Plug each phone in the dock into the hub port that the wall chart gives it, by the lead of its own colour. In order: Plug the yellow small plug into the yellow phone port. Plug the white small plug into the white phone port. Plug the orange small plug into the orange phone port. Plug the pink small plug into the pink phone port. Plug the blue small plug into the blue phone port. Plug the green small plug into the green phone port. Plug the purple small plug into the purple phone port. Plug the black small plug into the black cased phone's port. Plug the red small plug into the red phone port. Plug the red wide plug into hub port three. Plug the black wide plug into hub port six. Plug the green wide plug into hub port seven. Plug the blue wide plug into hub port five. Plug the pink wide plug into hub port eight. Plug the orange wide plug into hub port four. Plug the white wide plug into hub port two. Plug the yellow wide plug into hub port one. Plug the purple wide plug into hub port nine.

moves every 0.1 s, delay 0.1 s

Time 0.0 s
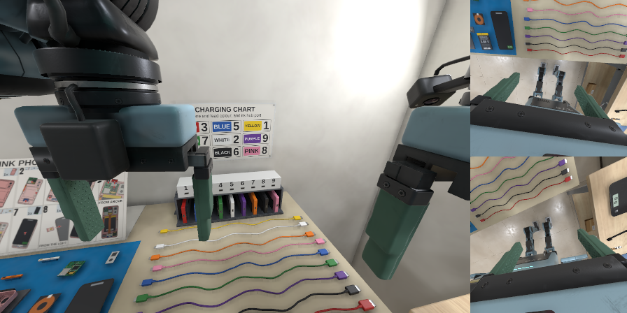C520 R546534275499600500600501501110e617509263 L478533284501600500600499501110e406504272 E500520

hold
B503498506
B510493521
B518488538
B523484549
B523484549
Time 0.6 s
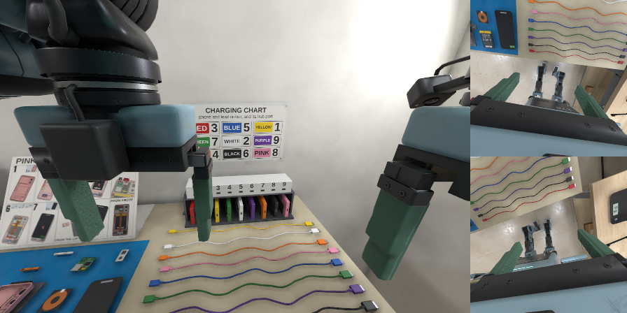C520 R546534275499600501600501501110e617509259 L478533284501600501600499501110e406504273 E500520

B518488539
B509494521
hold
hold
hold
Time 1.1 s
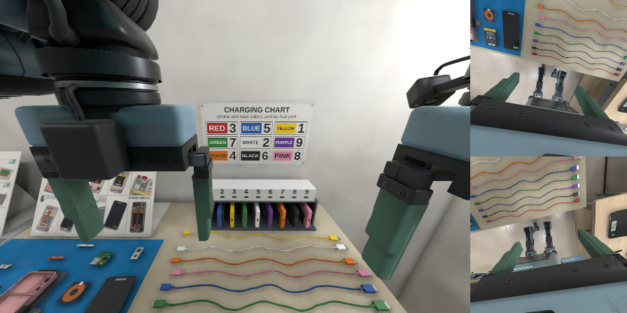C520 R546534275499600500600501501110e617509263 L478533284501600500600499501110e406504272 E500520

hold
hold
hold
hold
R496505505503497498460 L496508509500495500460
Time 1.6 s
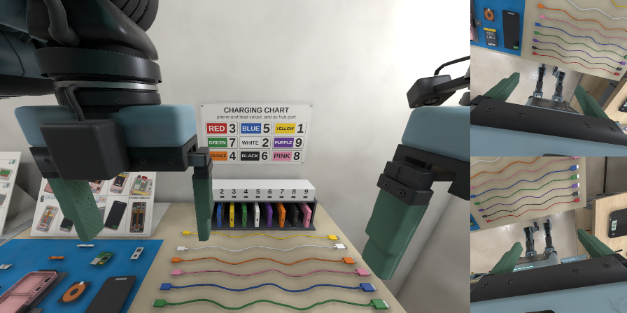C520 R546534275499600500600501501110e617509263 L478533284501600500600499501110e406504272 E500520

R491511511506493495460 L493516521500490500460
R486516516509490492460 L489523530500485500460
R484519518511489491460 L487527534500483500460
R483519518512489491460 L486529535500482500460e491513504
R484518518511488491460 L487528535500481500460
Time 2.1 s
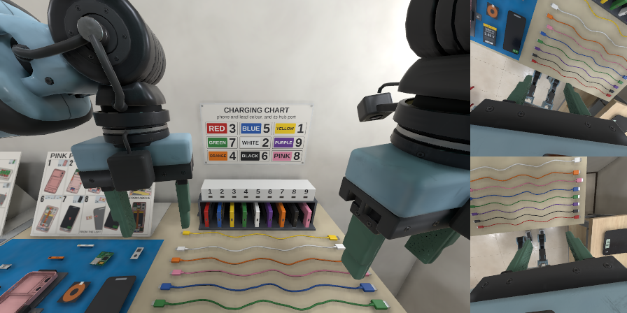C520 R540542282510598516598487516060e610508268 L473544298500600500597500525057e403510274 E500520

R484518518511488491471e479496512 L487527536500481500469
R483519519512488491500e479496511 L487529536500482500500
R483518519512488492500 L487528536501482500500
R482518518511489492500 L487528536501482500500
R482518518511489491500 L487528536500482500500
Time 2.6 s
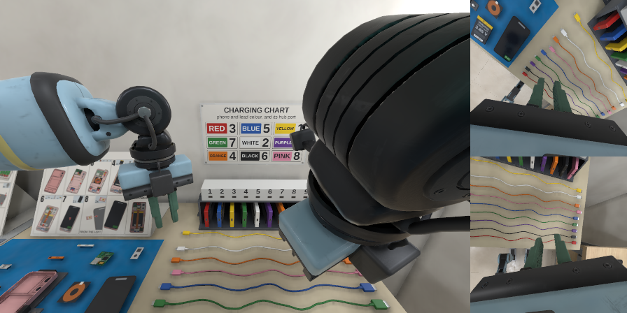C520 R529553293520588542587464533024e595506277 L465561320500600500580500560019e400519279 E500520

R482518519512488491500 L487529536500482500500
R483517519512488491500 L487529536501481500500e505511508
R482517518511488491500 L487528535501481500500
R482517518511488491500 L487528535500482501500
R481517518512488492500 L488529535500482500500
